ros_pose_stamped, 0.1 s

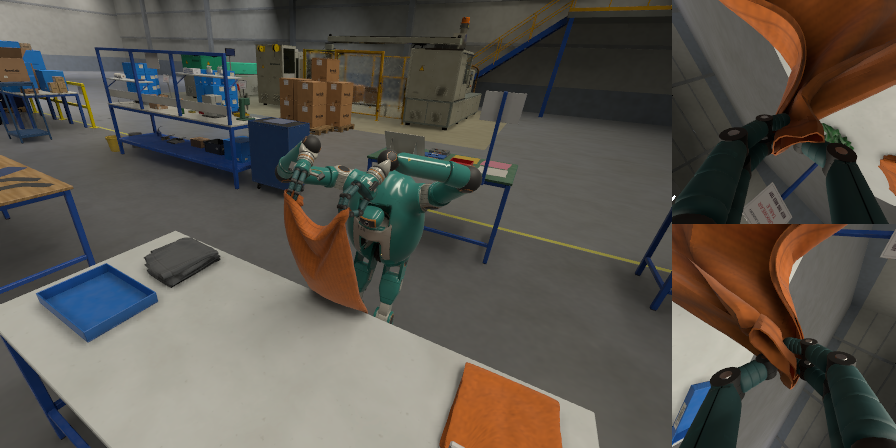R 626 -96 501, 79 22 -57, 41 50 76, 0, tips 0 -3 141, 12 6 145, -12 5 145. L 630 108 502, 80 -22 -56, -41 50 -77, 0, tips 0 8 145, 12 -2 145, -12 -3 148. Base. Camera 1418 522 909, -78 -44 -45, -51 86 5
right_pose: {position: {x: 0.6260, y: -0.0963, z: 0.5014}, orientation: {x: 0.391, y: 0.794, z: 0.310, w: 0.348}}
right_gripper: {position: 0.0000}
right_thumb: {thumb_x: 0.0000, thumb_y: -0.0035, thumb_z: 0.1411}
right_index: {index_x: 0.0115, index_y: 0.0062, index_z: 0.1446}
right_middle: {middle_x: -0.0115, middle_y: 0.0052, middle_z: 0.1446}
left_pose: {position: {x: 0.6301, y: 0.1081, z: 0.5016}, orientation: {x: -0.394, y: 0.791, z: -0.311, w: 0.349}}
left_gripper: {position: 0.0000}
left_thumb: {thumb_x: 0.0000, thumb_y: 0.0076, thumb_z: 0.1451}
left_index: {index_x: 0.0115, index_y: -0.0016, index_z: 0.1451}
left_middle: {middle_x: -0.0115, middle_y: -0.0034, middle_z: 0.1476}
base: {forward: 0.0000, left: 0.0000, turn_left: 0.000}

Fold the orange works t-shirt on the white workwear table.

right_pose: {position: {x: 0.6399, y: -0.0963, z: 0.4883}, orientation: {x: 0.393, y: 0.795, z: 0.308, w: 0.344}}
right_thumb: {thumb_x: 0.0000, thumb_y: 0.0163, thumb_z: 0.1291}
right_index: {index_x: 0.0115, index_y: -0.0129, index_z: 0.1345}
right_middle: {middle_x: -0.0115, middle_y: -0.0124, middle_z: 0.1345}
left_pose: {position: {x: 0.6440, y: 0.1081, z: 0.4884}, orientation: {x: -0.395, y: 0.796, z: -0.304, w: 0.344}}
left_thumb: {thumb_x: 0.0000, thumb_y: -0.0224, thumb_z: 0.1257}
left_index: {index_x: 0.0115, index_y: 0.0192, index_z: 0.1328}
left_middle: {middle_x: -0.0115, middle_y: 0.0228, middle_z: 0.1321}
base: {forward: 0.0000, left: 0.0001, turn_left: 0.000}
